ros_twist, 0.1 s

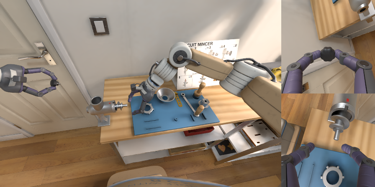R 412 -21 135, -2 56 -83, 98 17 10, 56, tips 0 -37 146, 0 36 147. L 498 298 255, 49 -50 -72, -74 20 -64, 23, tips 0 19 145, 0 -20 146. Base. Head -9 49. Camera 100 -12 583, 65 -11 -75, -16 -99 0

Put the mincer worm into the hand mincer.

right_twist: {linear: {x: -0.036, y: 0.044, z: -0.012}, angular: {x: 0.00, y: 0.00, z: 0.00}}
right_gripper: {position: 0.056}
right_thumb: {thumb_x: 0.000, thumb_y: 0.000, thumb_z: 0.000}
right_index: {index_x: 0.000, index_y: 0.000, index_z: 0.000}
left_twist: {linear: {x: -0.004, y: 0.005, z: 0.000}, angular: {x: 0.00, y: 0.00, z: 0.00}}
left_gripper: {position: 0.008}
left_thumb: {thumb_x: 0.000, thumb_y: 0.000, thumb_z: 0.000}
left_index: {index_x: 0.000, index_y: 0.000, index_z: 0.000}
cmd_vel: {linear: {x: 0.000, y: 0.000}, angular: {z: 0.00}}
head: {pan: 0.00, tilt: 0.00}
